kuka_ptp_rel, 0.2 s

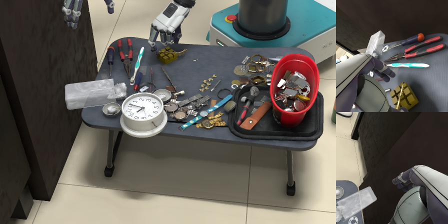R joints 97 14 -124 86 -143 55 -75, 624 2 232, 0 0 -100, 100 0 0, 93, tips 15 -10 122, 21 103 119, 4 105 123, -13 105 119, -28 101 98. L joints 7 9 -42 90 -29 -53 55, 405 10 52, 0 0 -100, -100 -1 0, 62, tips 15 -9 122, 24 -86 123, 6 -86 123, -9 -31 78, -18 -32 69. Torso joints 158. Camera 1130 1099 984, -41 -61 -68, -81 58 -4

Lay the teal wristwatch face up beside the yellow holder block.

R: PTP_REL {A1 -0.06, A2 -0.01, A3 -0.01, A4 -0.05, A5 -0.03, A6 -0.03, A7 0.02}
L: PTP_REL {A1 0.70, A2 1.56, A3 -1.83, A4 2.47, A5 1.12, A6 -2.53, A7 0.78}
L: GRIP(62.0)
